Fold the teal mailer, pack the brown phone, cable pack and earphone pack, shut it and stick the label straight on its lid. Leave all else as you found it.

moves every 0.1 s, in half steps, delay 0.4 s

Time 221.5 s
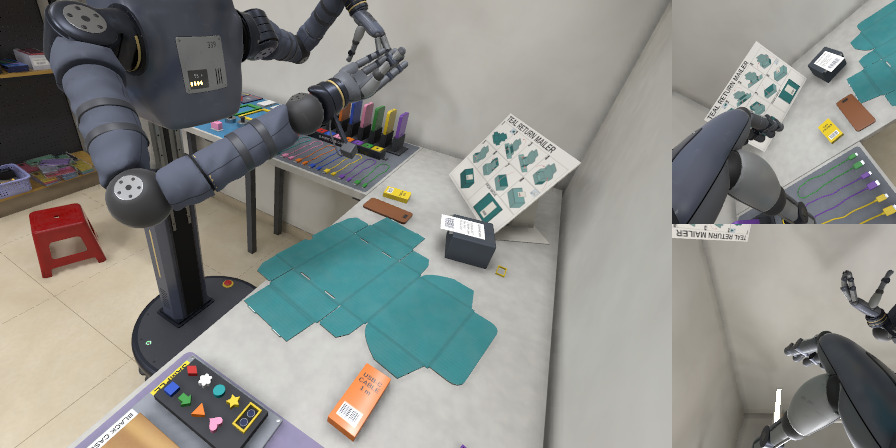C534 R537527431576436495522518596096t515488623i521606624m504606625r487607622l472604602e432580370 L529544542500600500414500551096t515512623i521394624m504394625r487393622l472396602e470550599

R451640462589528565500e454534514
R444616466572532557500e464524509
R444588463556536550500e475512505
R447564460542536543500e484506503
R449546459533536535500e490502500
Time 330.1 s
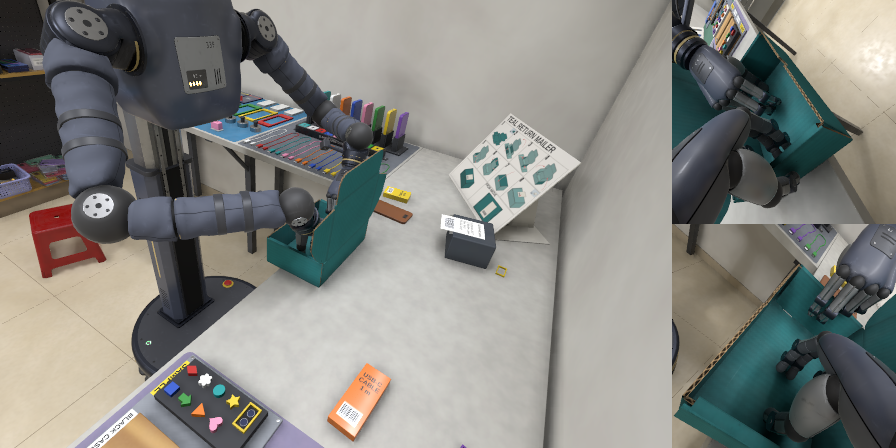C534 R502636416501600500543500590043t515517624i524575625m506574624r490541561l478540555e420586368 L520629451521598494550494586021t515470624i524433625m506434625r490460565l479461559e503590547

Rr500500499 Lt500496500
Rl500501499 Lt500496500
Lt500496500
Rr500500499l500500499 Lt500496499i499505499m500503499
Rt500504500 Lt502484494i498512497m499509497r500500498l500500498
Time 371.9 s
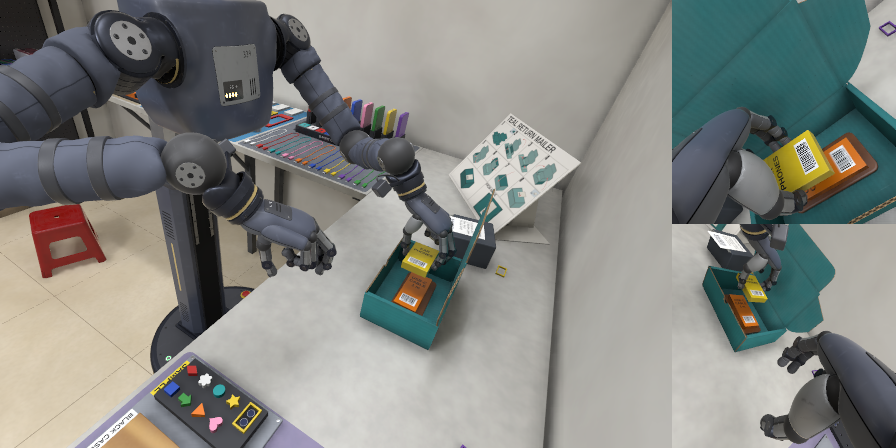C534 R497593354514599502598486515059t515510624i524584625m507584625r490541566l479539559e389554334 L562613392504600497413505549050t515489624i524423626m507424625r490458556l478458551e526591482

hold
L499530498
L500558500
L500562503
L501552502e492510509
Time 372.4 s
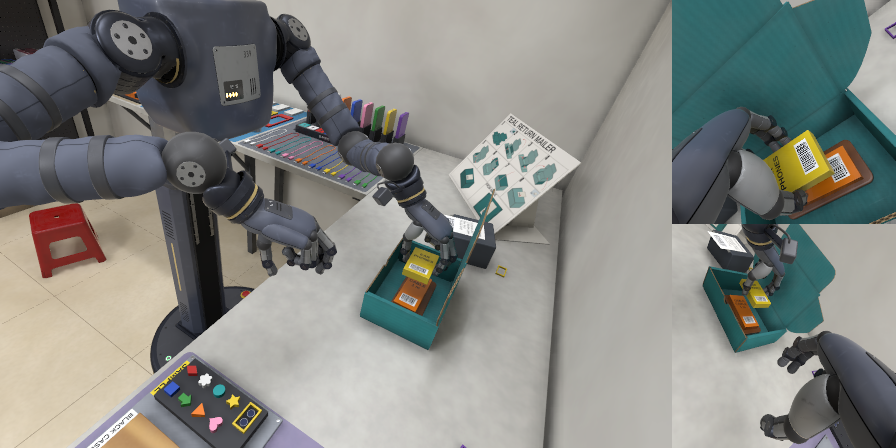C534 R497592355514599502598486515059t515510624i524584625m507584625r490541566l479539559e389554334 L562614391504600498412505547050t515489624i524423626m507424625r490458556l478458551e525591480

L500542500e495508507
L500528500t501493499i500504499m499504499r500499500e495506504
L500514500t500498500i500501500m500501500
L500504500t500501500i500499500m500499500r500501500
Lt500502500i500497500m500498500r500501500
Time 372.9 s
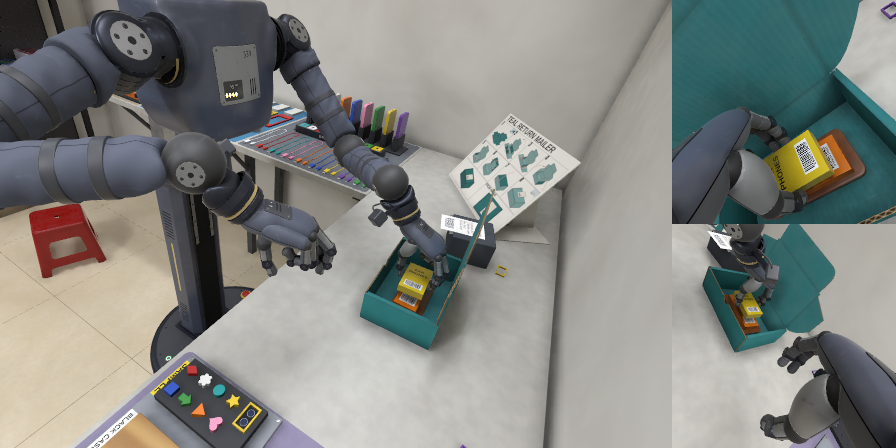C534 R497592354514599502598486515059t515510624i524584625m507584625r490541566l479539559e389554334 L562626391504600498412505547050t515489624i524423626m507424625r490458556l478458551e522594482

Lt500503500i500496500m500496500
Lt500504500i500496500m500496500
Lt500504500i500492500m500492500r500500503l500502504
Lt500501500r500501504l500501503
Lt500499500r500501507l501502505
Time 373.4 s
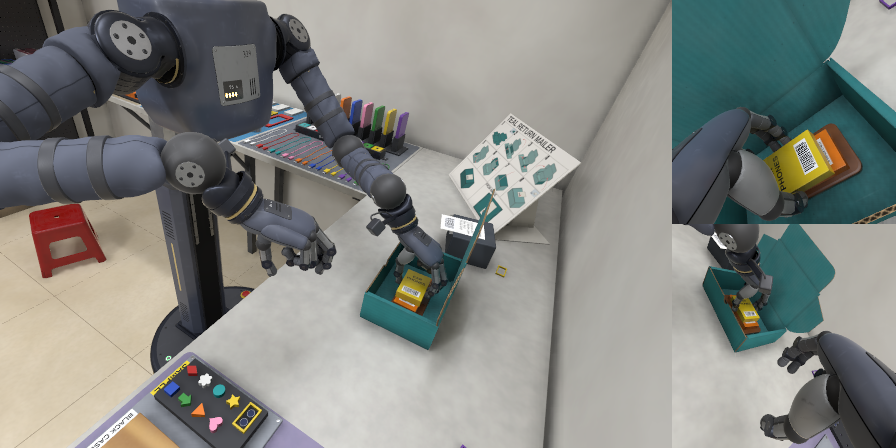C534 R497592354514599502598486515059t515510624i524584625m507584625r490541566l479539559e389554334 L562630390504600498412505547054t515491624i524422626m507422625r490458556l478458551e521595482

R500500500 Ll500500503
L500496500r500500504l500500503
L500476500l500500502
L500452500r500500502
L500428500
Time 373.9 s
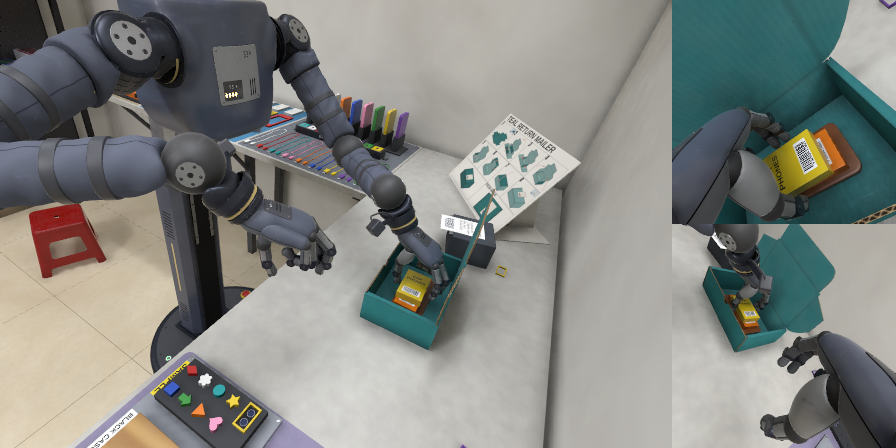C534 R497592354514599502598486515059t515510624i524584625m507584625r490541566l479539559e389554334 L562630390504600498412505547065t515494624i524413626m507414625r490459561l478460555e521595482

L499418508500502500500l501500501
L497436538499512498500
L498460574499522498500
L499472591499528498500l500501501e524506602
L499474594497528500500e522498606
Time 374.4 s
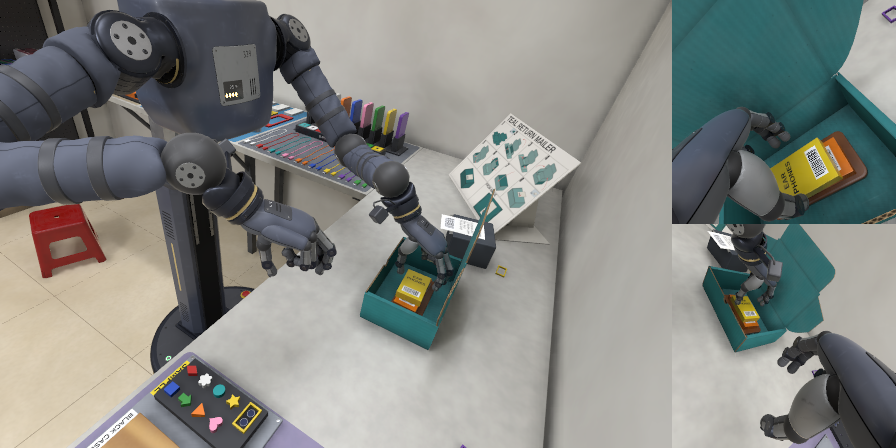C534 R497593354514599502598486515059t515510624i524584625m507584625r490541566l479539559e389554334 L562621390504600498412505547065t515494624i524413626m507414625r490460565l478460558e523592481

L496474591497528500500
L497474588499528498500
L497474588499528498500
L498474589497528500500
L499474591497528500500
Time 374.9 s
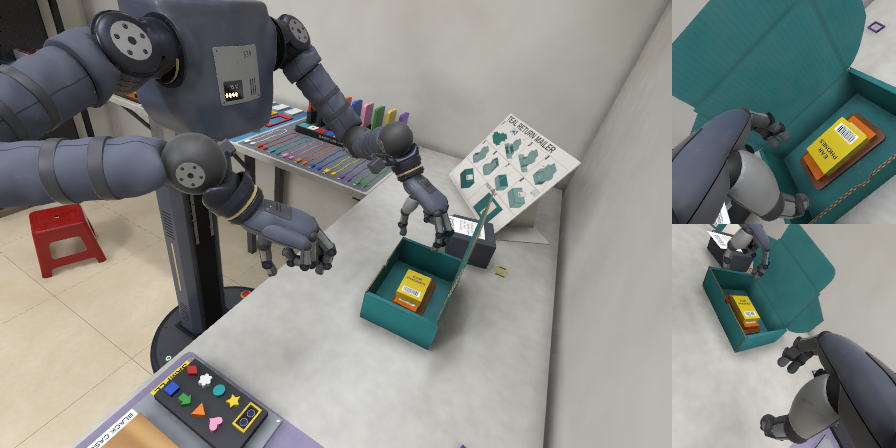C534 R497592355514599502598486515059t515510624i524584625m507584625r490541566l479539559e389554334 L562608409505600495423508563065t515494624i524413626m507414625r490460566l479461559e529592501

L499472591497528497500
L498472589497528497500
L497474588497528500500
L497474588498528501500
L498476584499526498500
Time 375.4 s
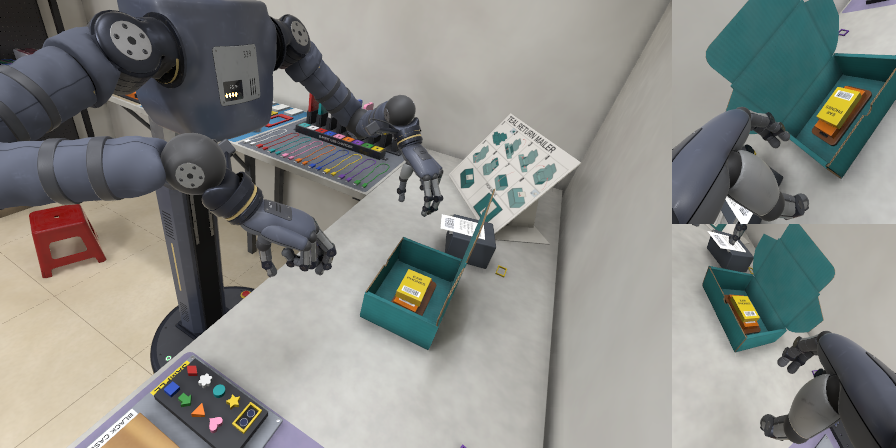C534 R497593354514599502598486515059t515510624i524584625m507584625r490541566l479539559e389554334 L561601433505599491443511581065t515494624i524413626m506414625r490460566l479461560e530587530

L498484551499516498500
hold
hold
hold
hold
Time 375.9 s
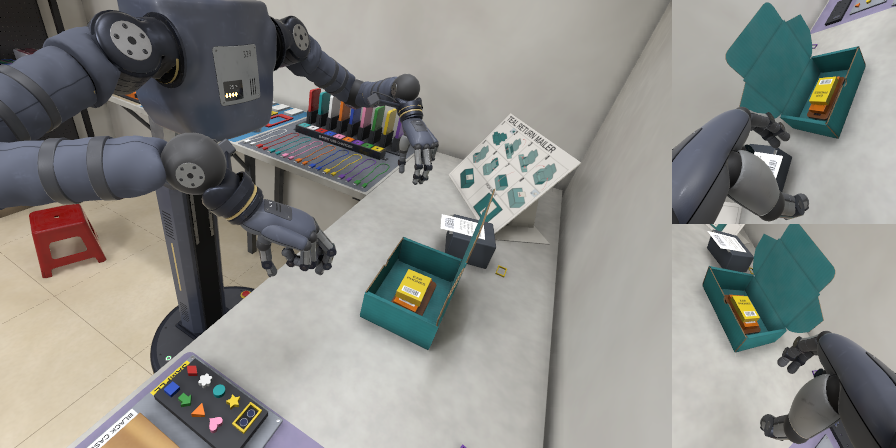C534 R497593354514599502598486515059t515510624i524584625m507584625r490541566l479539559e389554334 L561593458505599487466514593065t515493624i524413626m506414625r490460566l479461560e525571558

L500500503
Lt505497501i500497500m500499500
Lt529483500i501485498m500488501r500501507l500500501
Lt551458488i502461487m499472500r498493532l500500514
Lt550436469i502455478m498451490r494453553l493478540
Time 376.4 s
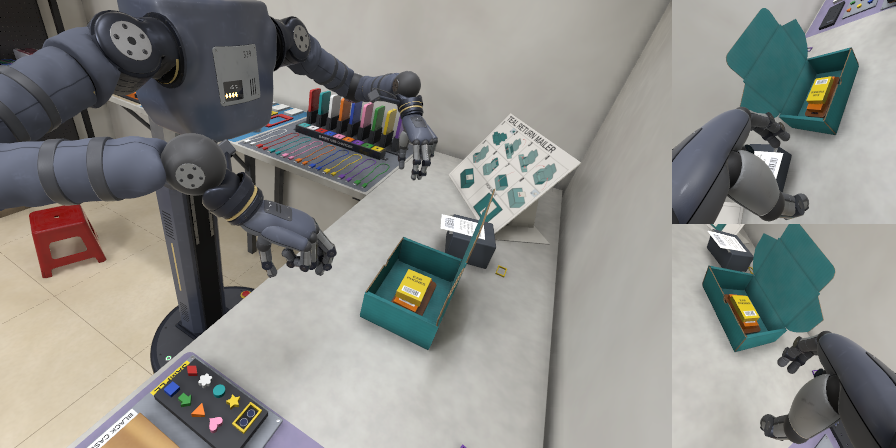C534 R497593354514599502598486515059t515510624i524584625m507584625r490541566l479539559e389554334 L561592459505599487468514594065t515494624i524413626m506414625r490460566l479461560e524569560

L500500500t520427455i501466479m498452481r490408533l483435536
Lt491442461i500483486m499465478r490407498l481423513
Lt483466476i500492492r499441477l487443489
Lt489486490i501495494m500492492r502479484
Lt493495498r503493494l500492493
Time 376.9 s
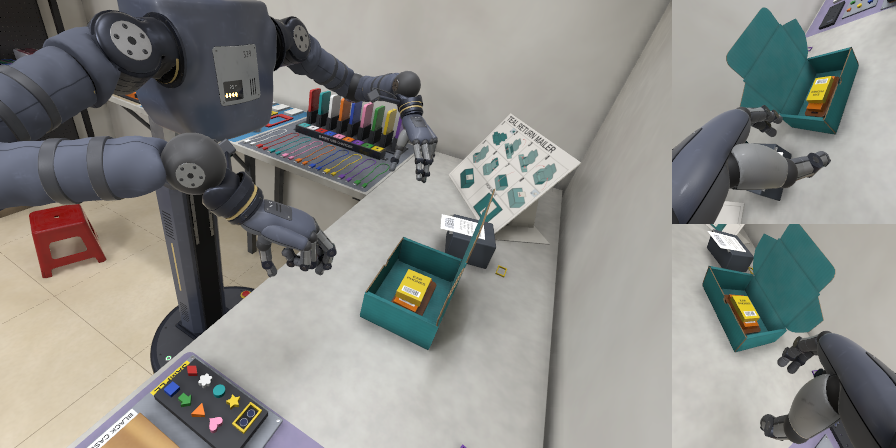C534 R497593354514599502598486515059t515510624i524584625m507584625r490541566l479539559e389554334 L561593460505599487468514594060t567456614i526377615m506383625r488451601l479460578e524569560

Rt504502501i500504500m500501500 Lt496499501l500494494
Rt530518499i501516498m500512502r500499507l500500501 Lt497499500
Rt551542486i502537490m499536498r498506532l500500514 Lr500499498
Rt549563468i502545480m499550490r494547553l492522540
Rt519571455i501537479m498547482r491592533l482564537
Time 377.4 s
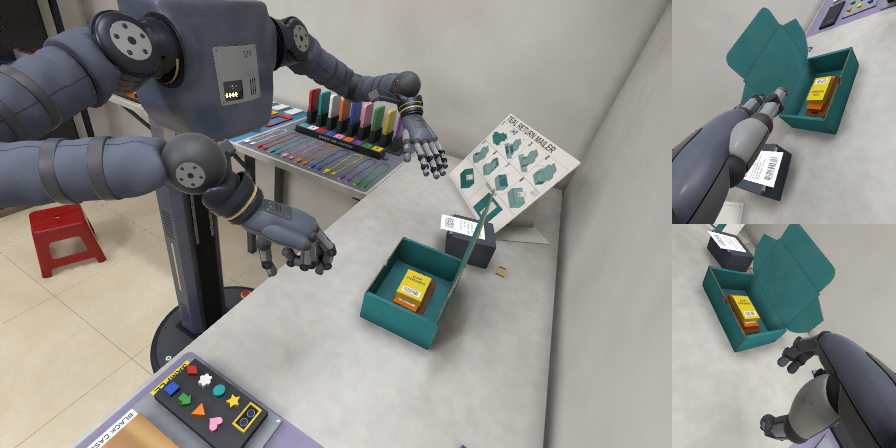C534 R497593354514599502598486515059t515510624i524584625m507584625r490541566l479539559e389554334 L561592460505599487468514594029t558397574i527357597m505347602r482356598l460381590e524569560

Rt489557462m498529483r490593499l478580510 Lr500499498
Rt485530478i500509491m499513490r499558477l487560487
Rt487512494i500506494m500508492l498526483
Rt494503499m500506495r503507493l502508492
Rm500505496 Lr500497497
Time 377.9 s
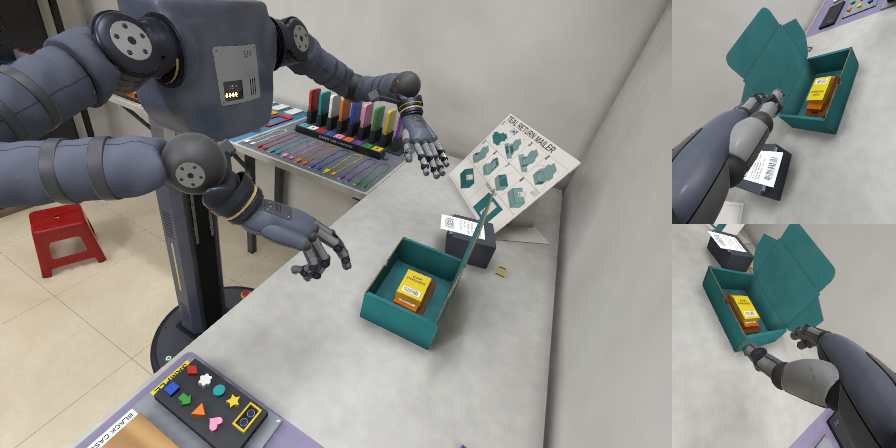C534 R497593354514599502598486515047t575572596i526632608m505635617r483585622l472561601e389554334 L561593460505599487468514594029t555396574i527357597m505346602r483356599l460377585e524569560

Ri500501498m500502498e503528507
Rt499501499i501502498e504550515 Lr500497496
Rt499501500e507558518 Lr500498497
R500500500e510564522 Lr500500499
Rt501499500e517570527
